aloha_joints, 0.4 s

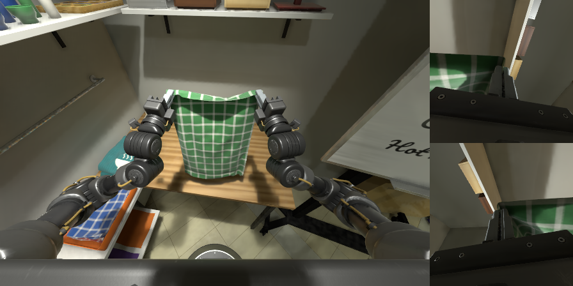R joints 38 27 -58 133 55 -50 -92, 592 -153 571, 96 21 18, 19 0 -98, 2. L joints 40 28 -60 133 58 -50 -93, 591 154 571, 96 -21 18, -19 0 98, 2. Torso joints 945. Base. Head 0 49. Camera 135 0 838, 66 0 -76, 0 -100 0
[0.697, 0.490, -1.053, 2.329, 1.009, -0.873, -1.618, 0.02, 0.670, 0.476, -1.014, 2.326, 0.967, -0.867, -1.608, 0.02, 0.945, 0.000, 0.000, 0.000, 0.000, 0.852]

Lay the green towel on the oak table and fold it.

[0.686, 0.482, -1.046, 2.348, 1.025, -0.872, -1.653, 0.00, 0.660, 0.463, -1.007, 2.345, 0.985, -0.869, -1.649, 0.04, 0.945, 0.042, 0.000, 0.001, 0.000, 0.852]
